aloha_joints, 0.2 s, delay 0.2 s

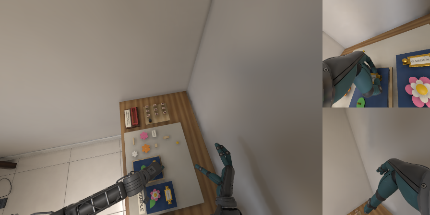R joints -46 14 -10 138 -7 -2 63, 372 -126 343, 62 68 -38, 77 -44 46, 96, tips 15 -12 123, 21 106 124, 4 106 125, -13 107 122. L joints -22 27 -40 114 -8 -44 22, 269 65 53, -1 -2 -100, -86 51 0, 9, tips 17 -29 107, 19 -61 109, 7 -44 63, -10 -43 56. Torso joints 573. Base. Camera 223 20 900, 47 15 -87, 31 -95 0
[-0.381, 0.473, -0.704, 1.983, -0.134, -0.770, 0.390, 0.09, 0.017, -0.029, 0.107, 0.019, -0.061, 0.109, 0.007, -0.044, 0.063, -0.010, -0.043, 0.056, -0.797, 0.237, -0.169, 2.407, -0.125, -0.043, 1.094, 1.00, 0.015, -0.012, 0.123, 0.021, 0.106, 0.124, 0.004, 0.106, 0.125, -0.013, 0.107, 0.122, 0.573, 0.000, 0.000, 0.000]

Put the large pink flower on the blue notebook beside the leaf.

[-0.338, 0.504, -0.617, 2.031, -0.075, -0.848, 0.451, 0.32, 0.016, -0.015, 0.107, 0.016, -0.079, 0.108, 0.006, -0.044, 0.073, -0.010, -0.040, 0.065, -0.796, 0.237, -0.170, 2.406, -0.125, -0.042, 1.094, 1.00, 0.015, -0.012, 0.123, 0.021, 0.106, 0.124, 0.004, 0.106, 0.125, -0.013, 0.107, 0.122, 0.573, 0.000, 0.000, 0.000]
